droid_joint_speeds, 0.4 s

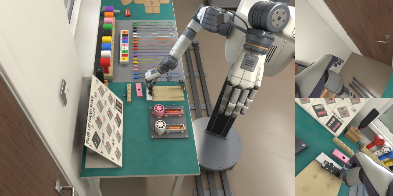R joints -59 16 20 107 -18 -34 80, 107 -502 29, 1 -4 -100, 50 -86 4, 0, tips 15 36 125, 16 59 126, 7 44 71, -10 40 62, -21 40 56. L joints 126 -3 -83 50 -95 95 -128, 597 -68 758, 0 0 -100, -100 0 0, 96, tips 15 12 123, 21 -106 124, 4 -106 125, -13 -107 122, -28 -104 102. Torso joints 862. Base. Camera 1110 -102 1342, -55 -23 -80, -41 91 2

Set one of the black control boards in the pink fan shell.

[-0.02, 0.01, 0.01, 0.03, 0.02, -0.02, 0.00, 1.00, 0.000, 0.000, 0.000, 0.001, 0.003, 0.002, 0.000, 0.000, -0.009, 0.000, 0.002, -0.009, 0.000, 0.000, -0.008, 0.00, 0.00, 0.00, 0.00, 0.00, 0.00, 0.00, 0.00, 0.000, 0.000, 0.000, 0.000, 0.000, 0.000, 0.000, 0.000, 0.000, 0.000, 0.000, 0.000, 0.000, 0.000, 0.000, 0.000, 0.000, 0.000, 0.000]
